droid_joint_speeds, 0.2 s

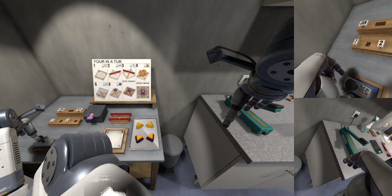R joints 116 14 -80 107 -98 100 -88, 449 43 331, 0 0 -100, 100 0 0, 96, tips 15 -12 123, 21 106 124, 4 106 125, -13 107 122, -28 104 102. L joints -43 12 112 121 38 -100 19, -105 649 111, 0 0 -100, 16 -99 0, 30, tips 15 -15 124, 15 -78 125, 7 -44 70, -10 -40 62, -22 -40 55. Torso joints 683. Base. Camera 109 64 550, 55 59 -60, 73 -68 0

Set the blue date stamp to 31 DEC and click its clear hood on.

[0.00, 0.01, 0.00, 0.00, 0.00, 0.00, 0.00, 0.00, 0.000, 0.000, 0.000, 0.000, 0.000, 0.000, 0.000, 0.000, 0.000, 0.000, 0.000, 0.000, 0.000, 0.000, 0.000, -0.22, 0.12, 0.34, 0.40, 0.35, -0.56, 0.28, 0.69, 0.000, 0.000, 0.000, 0.000, 0.000, 0.000, -0.002, 0.000, 0.005, 0.000, 0.001, 0.007, 0.003, 0.002, 0.011, 0.000, 0.000, 0.000, 0.00]
